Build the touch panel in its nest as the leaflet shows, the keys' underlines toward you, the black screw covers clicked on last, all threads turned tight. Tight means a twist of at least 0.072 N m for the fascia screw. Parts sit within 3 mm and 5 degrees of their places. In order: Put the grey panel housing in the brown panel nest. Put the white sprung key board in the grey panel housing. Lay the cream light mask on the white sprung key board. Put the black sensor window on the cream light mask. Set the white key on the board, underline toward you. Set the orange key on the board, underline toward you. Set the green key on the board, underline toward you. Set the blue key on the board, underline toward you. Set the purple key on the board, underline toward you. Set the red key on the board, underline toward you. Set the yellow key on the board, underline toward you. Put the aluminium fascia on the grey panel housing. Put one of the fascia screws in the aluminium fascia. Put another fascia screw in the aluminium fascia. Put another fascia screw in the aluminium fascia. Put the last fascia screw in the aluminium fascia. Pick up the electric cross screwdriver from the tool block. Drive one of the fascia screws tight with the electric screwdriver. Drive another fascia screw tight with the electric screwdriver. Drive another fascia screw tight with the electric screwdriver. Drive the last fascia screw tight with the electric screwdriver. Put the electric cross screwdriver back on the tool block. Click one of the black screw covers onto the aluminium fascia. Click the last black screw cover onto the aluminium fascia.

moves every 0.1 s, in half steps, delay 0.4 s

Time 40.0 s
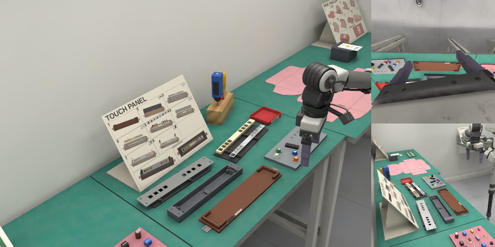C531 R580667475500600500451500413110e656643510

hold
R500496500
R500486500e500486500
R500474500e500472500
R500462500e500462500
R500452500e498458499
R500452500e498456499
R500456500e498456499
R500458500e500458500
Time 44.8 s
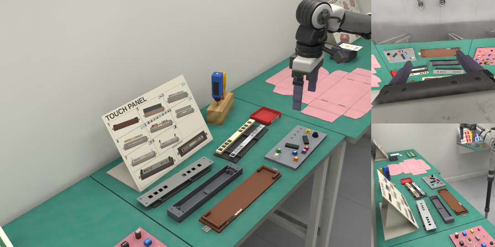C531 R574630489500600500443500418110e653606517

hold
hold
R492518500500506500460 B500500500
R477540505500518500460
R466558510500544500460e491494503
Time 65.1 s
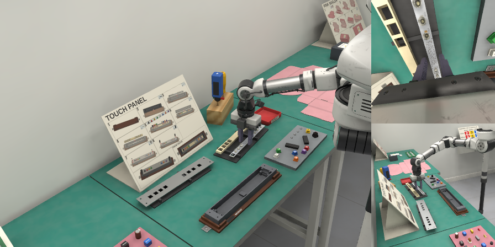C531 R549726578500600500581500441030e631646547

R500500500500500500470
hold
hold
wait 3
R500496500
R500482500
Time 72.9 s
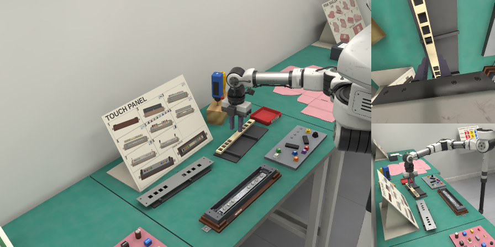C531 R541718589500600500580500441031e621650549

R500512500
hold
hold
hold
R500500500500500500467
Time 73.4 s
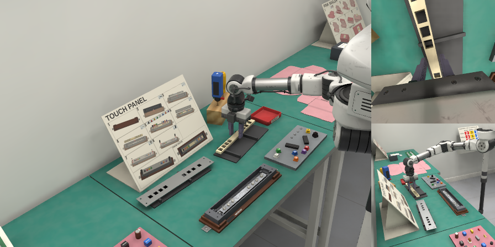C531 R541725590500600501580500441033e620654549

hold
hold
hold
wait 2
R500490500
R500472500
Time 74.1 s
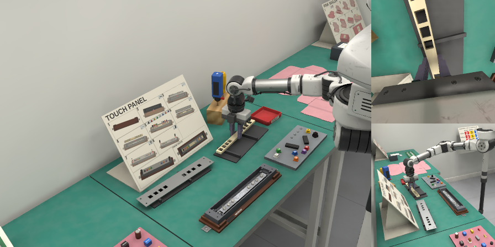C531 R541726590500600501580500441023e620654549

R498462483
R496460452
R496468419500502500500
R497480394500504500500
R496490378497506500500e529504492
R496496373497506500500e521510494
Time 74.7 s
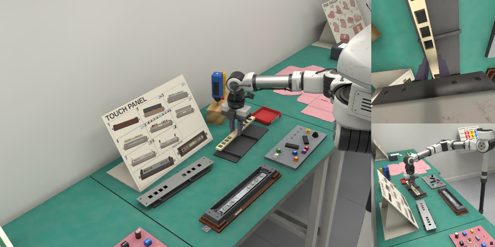C531 R540719585500600501580501441023e623651549

R494500371497506500500
R495504368497506500500
R493506367497506500500
R493504370499506499500
R493504372499506499500
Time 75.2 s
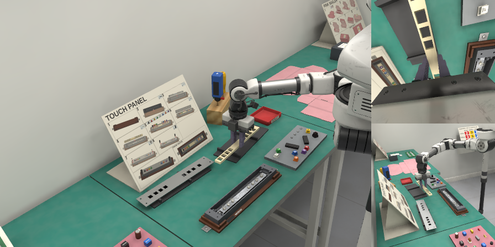C531 R539716553499600501577501437023e629651547

R494506380499506501500
R496506397499504501500e460524504
R497506418
R496508440
R497506462
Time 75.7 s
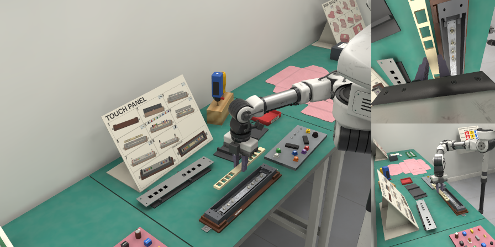C531 R537717518499600501573501432023e622654549

R499504476
R499504484
R499504493
hold
hold
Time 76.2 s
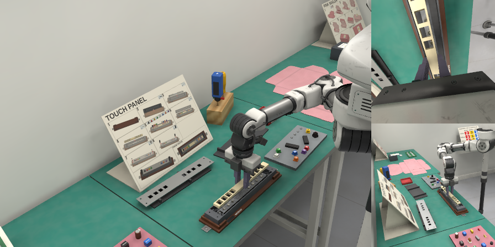C531 R536718503499600501573501432023e614657549

R500500500
hold
R500504500
R499508499497502503500
R499512499
R499512499499500501500
R500510500
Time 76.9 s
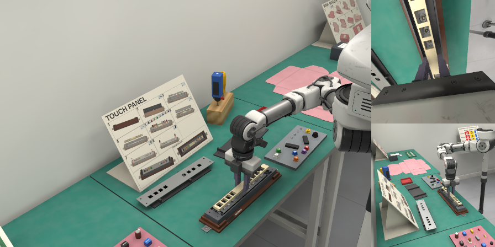C531 R536719502499600501573501432023e613658549

R503506503
R504504504
R503506503503500497500
R500508500
R499510499
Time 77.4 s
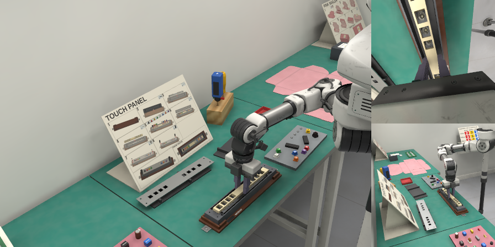C531 R536722502498600499573501431023e615660549

R499510499
hold
hold
hold
R499502499499500501510
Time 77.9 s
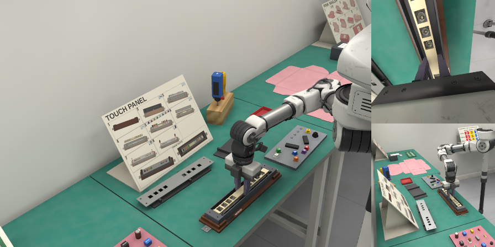C531 R536724503499600501573501431023e614660549

R499502499499500501504
R499494499
R500476500
R516466518
R548470548
R575480575
R592486589500498500500
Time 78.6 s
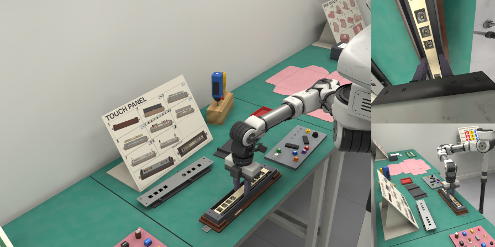C531 R536723502500600501573501431027e613659549

R597490595e641476445
R599494597499498499500e629478436
R599496600
R599496600501498499500
R597496598501496499500
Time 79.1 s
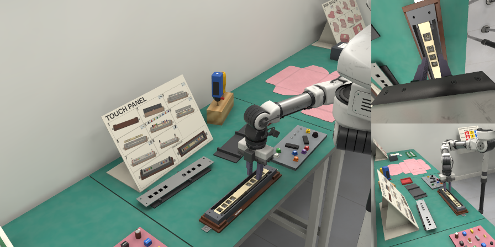C531 R551717517499600501573501432027e637652544

R597496598
R599496600500498500500
R600496598500498500500
R599496597501496499500e527498467
R597496598
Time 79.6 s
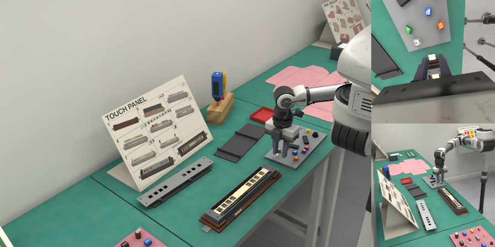C531 R581716546500600500575500434027e669644523

R592498592
R581498581
R562498563
R540498542
R522498523
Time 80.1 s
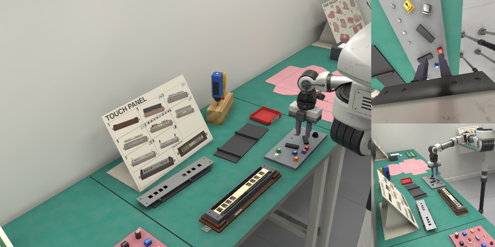C531 R605714570500600500576500435027e676643515

hold
R501500501500498500500
hold
hold
R499508499500530500494
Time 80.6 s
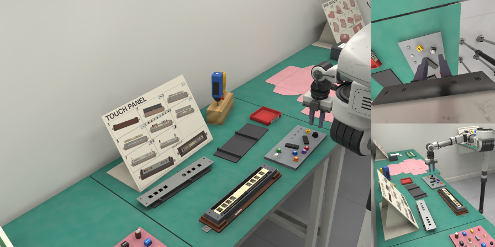C531 R621714585500600500576500435027e676642515

R500516500500560500500
R500520500500566500500
R500520500500556500500
R501522499501534499500
R500522500e499516501
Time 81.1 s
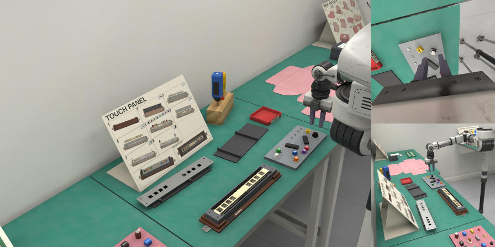C531 R621715585500600500566500425027e676643515

R500522500e499518501
R500522500
R500518500
R500514500
hold
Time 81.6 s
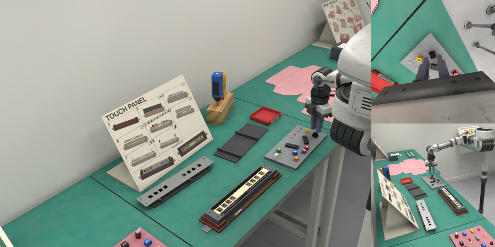C531 R621721585500600500537500407021e676647515

R500502500
hold
hold
R500500500500500500479
hold
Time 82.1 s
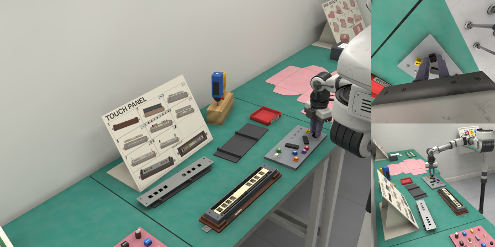C531 R621725585500600500537500407021e675649515

hold
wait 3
R500488500
R500468500
R482454481500492500500
R447450446499478501500
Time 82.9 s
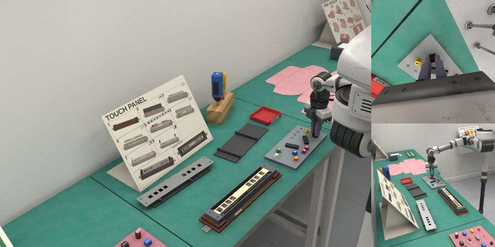C531 R621725585500600500537500407012e675649515

R421460421499456501500
R412476412500434500500
R414488414500418500500e491496514
R418496418499410501500
R421502421497408500500
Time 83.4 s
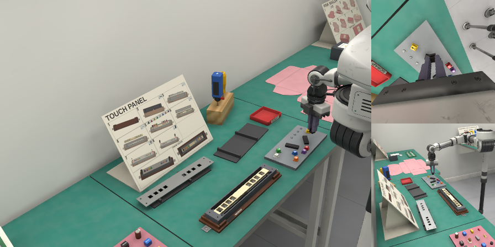C531 R611714575500600500553500415012e676642515

R425502422499408499500
R423500424500410500500
R423502424499410501500
R426502424499408501500
R426502424499408501500
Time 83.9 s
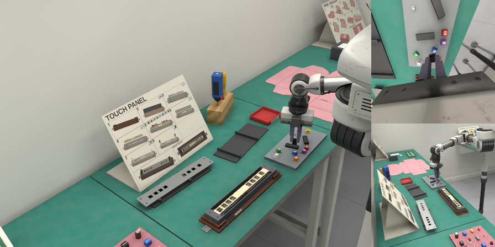C531 R590713555501600500596500474012e673641519

R423500424500410500500e429506556
R423500424500410500500
R425502425499410501500
R425502425499410501500
R425500425500410500500
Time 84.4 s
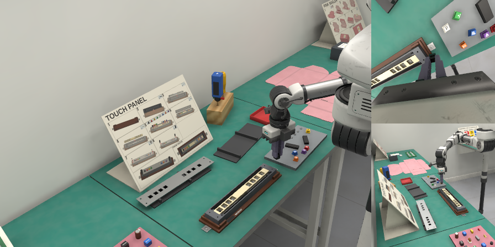C531 R570713534500600500582499557012e660640531

R425500422500408500500
R425502422499408501500
R423502424499410501500e376512523
R421502421499416501500
R415504415501424501500
